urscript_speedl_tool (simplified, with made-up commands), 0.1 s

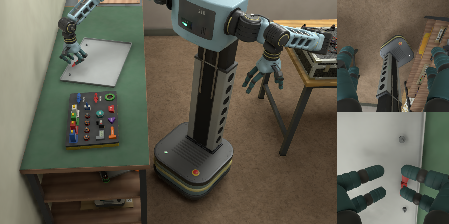R -455 1147 1536, 3 100 -3, -97 4 23, 20, tips 19 -18 109, 19 18 109, -19 18 109, -19 -18 109. L 387 872 1058, 0 100 0, -98 0 -21, 112, tips 19 66 131, 19 -66 131, -19 -66 131, -19 66 131. Base. Camera 2046, 2 70 72, 100 -3 0

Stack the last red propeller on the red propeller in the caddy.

right: speedl(in_tool([-0.072, 0.046, 0.082, -0.05, -0.03, 0.11]), a=5)
right: rq_move(210)
right: set_thumb([0.000, 0.000, 0.000])
right: set_index([0.000, 0.000, 0.000])
right: set_middle([0.000, 0.000, 0.000])
right: set_ring([0.000, 0.000, 0.000])
left: speedl(in_tool([0.000, 0.000, 0.000, 0.00, 0.00, 0.00]), a=5)
left: rq_move(0)
left: set_thumb([0.000, 0.000, 0.000])
left: set_index([0.000, 0.000, 0.000])
left: set_middle([0.000, 0.000, 0.000])
left: set_ring([0.000, 0.000, 0.000])
set_base([0.000, 0.000, 0.00])
